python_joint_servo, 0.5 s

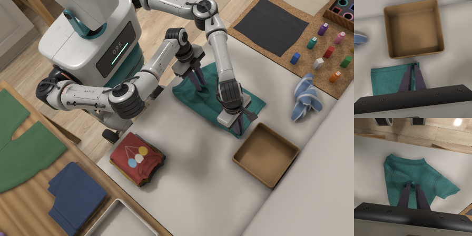R joints 110 -11 -101 92 -92 82 -70, 410 115 31, 37 -5 -93, 14 99 0, 19. L joints 97 5 -95 56 -92 80 43, 628 23 31, 24 -3 -97, -14 -99 0, 11. Torso joints 219. Base. Camera 692 -330 1065, -26 25 -93, 85 52 -10
right.servo_j([1.915, -0.186, -1.768, 1.598, -1.602, 1.429, -1.218])
right.gripper.move(0.019)
left.servo_j([1.687, 0.090, -1.655, 0.969, -1.602, 1.395, 0.752])
left.gripper.move(0.011)
torso.move(0.219)
base.move(0.000, 0.000, 0.000)

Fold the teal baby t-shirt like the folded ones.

right.servo_j([1.901, -0.261, -1.765, 1.484, -1.593, 1.433, -1.258])
right.gripper.move(0.022)
left.servo_j([1.687, 0.139, -1.656, 1.004, -1.603, 1.393, 0.738])
left.gripper.move(0.022)
